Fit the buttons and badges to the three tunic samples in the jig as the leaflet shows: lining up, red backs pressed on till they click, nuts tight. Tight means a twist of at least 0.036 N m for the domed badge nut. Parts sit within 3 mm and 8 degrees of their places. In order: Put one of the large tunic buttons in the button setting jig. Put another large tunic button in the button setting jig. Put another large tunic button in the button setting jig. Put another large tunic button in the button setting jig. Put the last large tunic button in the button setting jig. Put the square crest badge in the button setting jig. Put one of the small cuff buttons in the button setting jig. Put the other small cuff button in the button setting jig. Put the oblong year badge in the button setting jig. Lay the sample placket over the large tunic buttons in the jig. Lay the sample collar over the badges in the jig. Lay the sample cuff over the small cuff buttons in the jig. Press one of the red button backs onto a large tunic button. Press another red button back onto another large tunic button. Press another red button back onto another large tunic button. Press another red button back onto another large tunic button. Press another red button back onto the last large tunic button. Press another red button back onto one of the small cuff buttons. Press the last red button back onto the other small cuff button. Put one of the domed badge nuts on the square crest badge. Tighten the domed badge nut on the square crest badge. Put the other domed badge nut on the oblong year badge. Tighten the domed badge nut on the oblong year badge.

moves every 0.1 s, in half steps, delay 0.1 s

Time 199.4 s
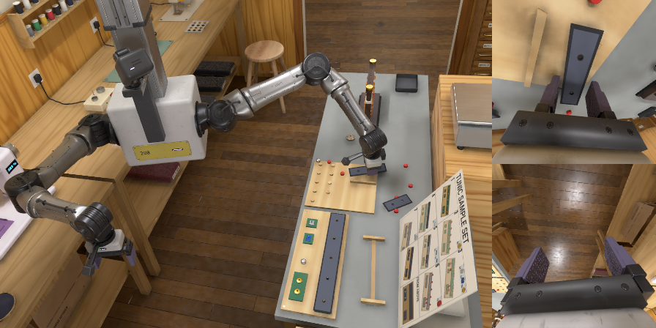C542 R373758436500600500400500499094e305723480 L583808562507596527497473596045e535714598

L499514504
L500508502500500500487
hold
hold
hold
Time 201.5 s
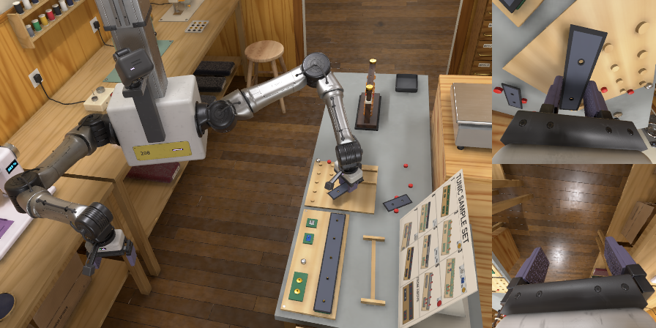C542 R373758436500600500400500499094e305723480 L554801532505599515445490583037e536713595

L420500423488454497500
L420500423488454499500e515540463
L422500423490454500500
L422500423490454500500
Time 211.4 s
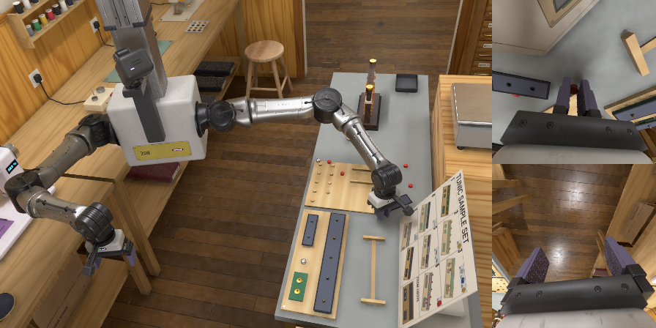C542 R373758436500600500400500499094e305723480 L580810504500600500409500458015e542735569

L500512500
L500506500
hold
hold
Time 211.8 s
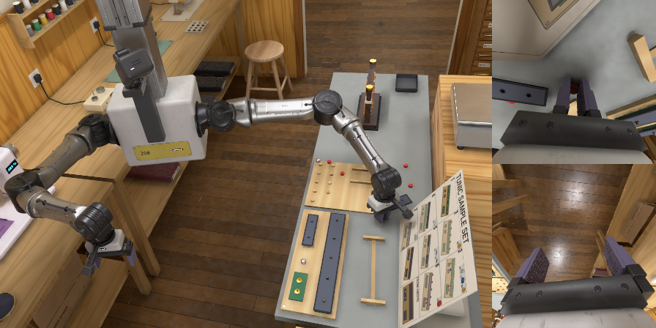C542 R373758436500600500400500499094e305723480 L580813504500600500409500458015e542736569

L500500500500500500510
L500500500500500500506
hold
hold
L500498500
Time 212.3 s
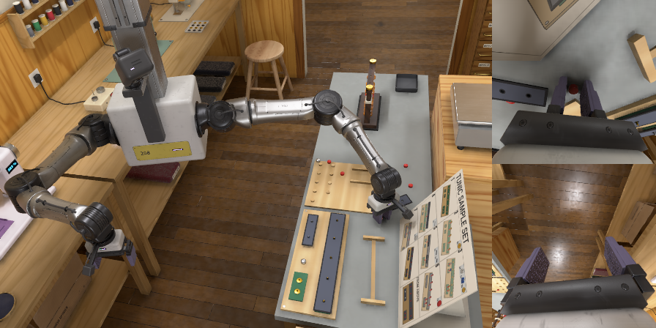C542 R373758436500600500400500499094e305723480 L580813504500600500409500458025e542736569

L500488500
L502472500500500500525
L502450500500502500500
L502438500500504500500
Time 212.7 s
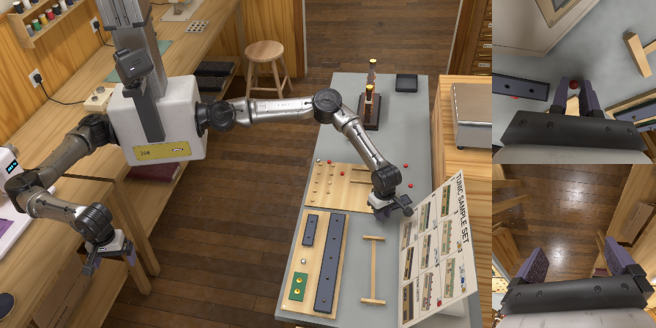C542 R373758436500600500400500499094e305723480 L580809504500600500409500458021e542735569

L505454505500516500500
L508480510500530500500
L515494516500550500500
L519498521500568500500
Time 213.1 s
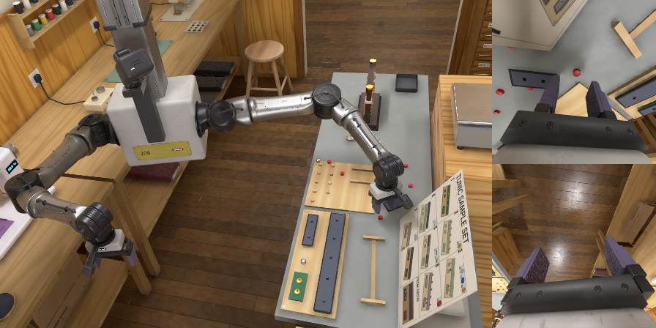C542 R373758436500600500400500499094e305723480 L582801505500600500403500474046e542732572

L523500524500578500500
L524500527500584500500
L524500527500586500500e499500512
L524500527500584500500e499504512
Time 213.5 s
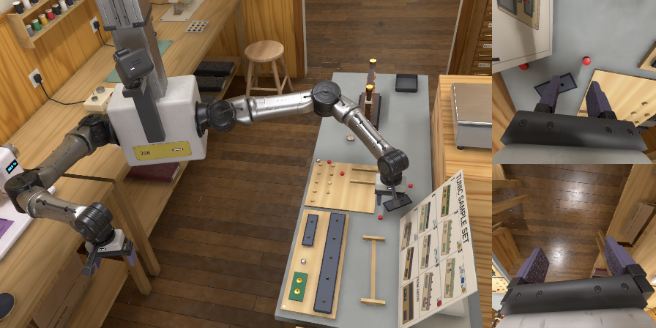C542 R373758436500600500400500499094e305723480 L587801511500600500406500534046e542730574

L525500525500584500500
L525502525500582500500
L521504522500572500500
L516506518500558500500
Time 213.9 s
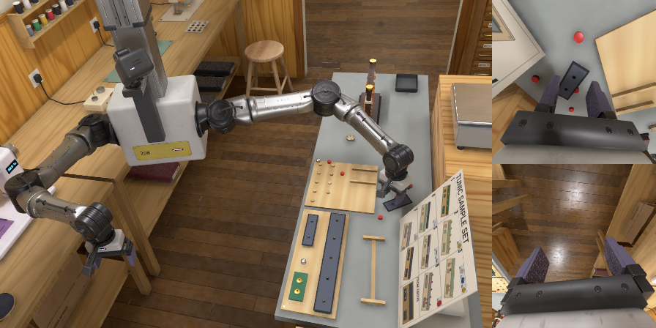C542 R373758436500600500400500499094e305723480 L592801516500600500442500582046e542731575

L509514513500538500500
L507520506500520498500
L502522500
L500520500
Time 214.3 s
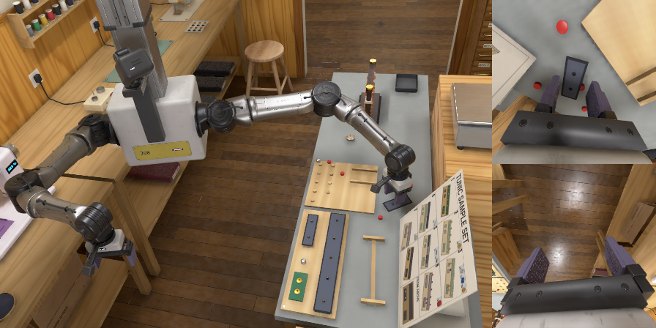C542 R373758436500600500400500499094e305723480 L594804518500600500465500594046e542732575

L500516500
L500512500
L500508500
L500504500
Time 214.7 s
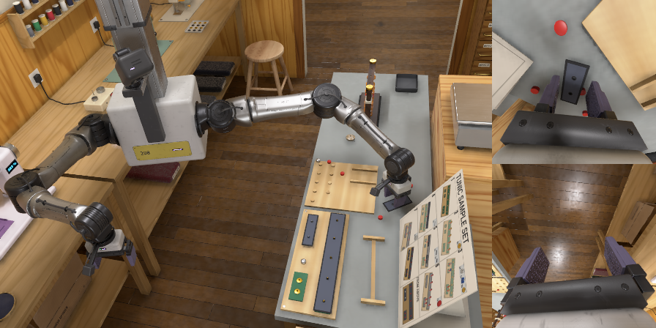C542 R373758436500600500400500499094e305723480 L594808518500600500464500593046e542733574

hold
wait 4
L500504500
L502508500
L502516500500500502500
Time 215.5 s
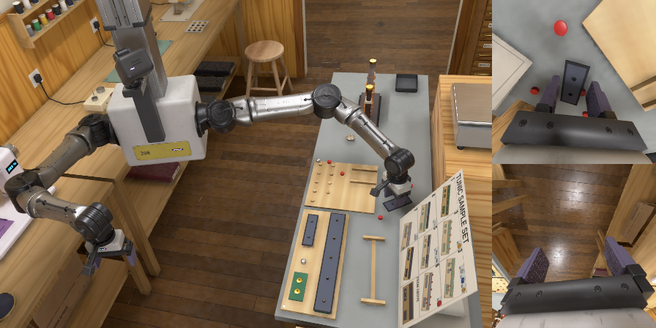C542 R373758436500600500400500499094e305723480 L594808518500600500464500593046e542733574

L500524500
L500526500
L500522500
L500514500
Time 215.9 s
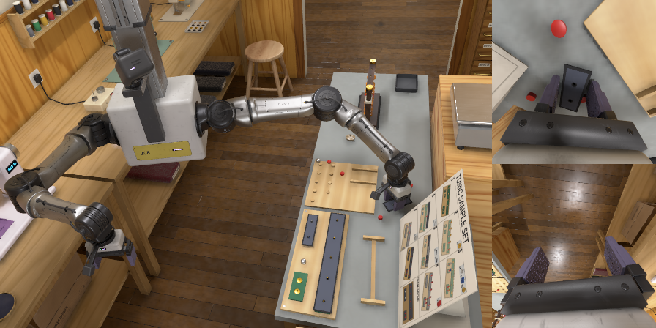C542 R373758436500600500400500499094e305723480 L595813518499600500464500593046e542735572

L500508498
hold
L500502500500500500488
hold
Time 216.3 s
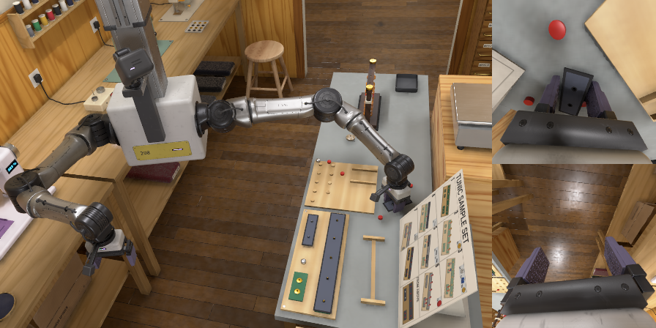C542 R373758436500600500400500499094e305723480 L594815518499600500464500593046e542735571

hold
hold
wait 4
L500490500
L500474500
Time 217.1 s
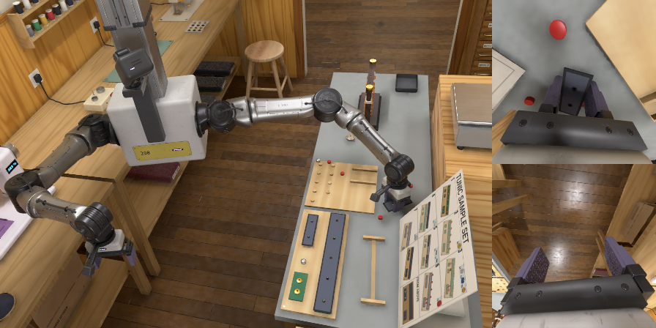C542 R373758436500600500400500499094e305723480 L595815518499600500464500593039e542735571

L500448500
L498432500
L488446489500496500500
L473472477500492500500
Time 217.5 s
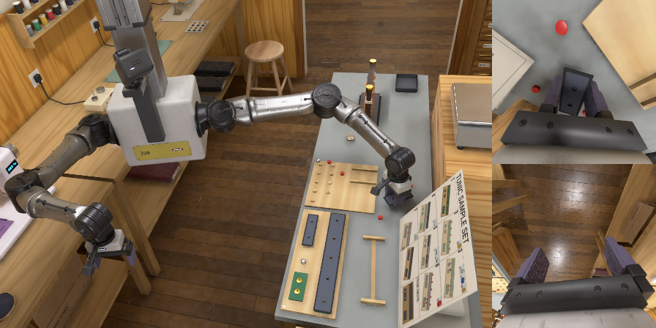C542 R373758436500600500400500499094e305723480 L594805518500600500464500593039e542732575

L451492457500486500500
L432498440500482500500
L423500429500478500500
L417500426500476500500
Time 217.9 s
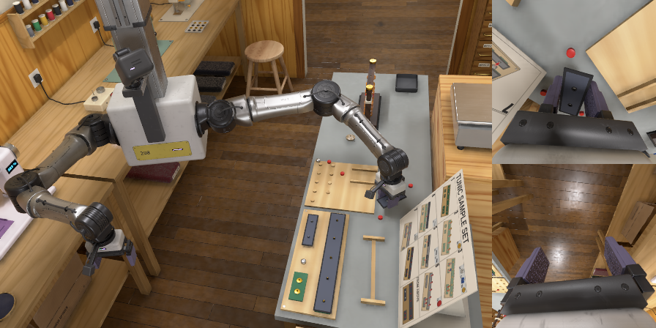C542 R373758436500600500400500499094e305723480 L585801509500600500455500589039e542731575

L415502426500476502500
L415500426500476502500
L413500425500476500500
L415500426500476500500
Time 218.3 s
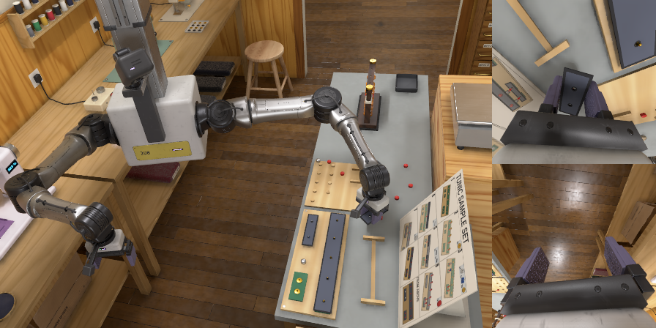C542 R373758436500600500400500499094e305723480 L566801493500600500440500580039e542735569

L415500426500474500500
L416500424500474500500
L416500424500476500500
L415500426500476502500e484530430
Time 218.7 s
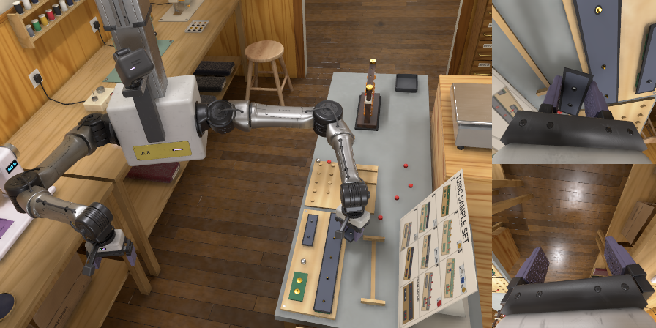C542 R373758436500600500400500499094e305723480 L548801477500600500426500567039e541742557

L415500426500476502500e480524429
L415500426500476500500
L415502426500476500500
L415500426500476500500
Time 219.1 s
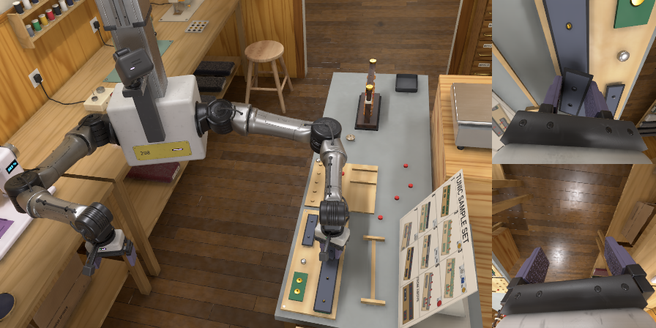C542 R373758436500600500400500499094e305723480 L529801460500600500415500552039e536749542

L415500426500476500500
L419500428500476500500
L429502435498478500500
L441506448498482500500
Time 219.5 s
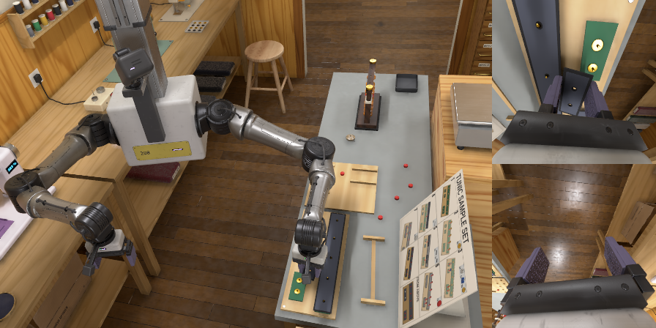C542 R373758436500600500400500499094e305723480 L511801444499600500406499535039e527754524

L461512468500490500500
L482516483500496500500
L495520495
L500518500
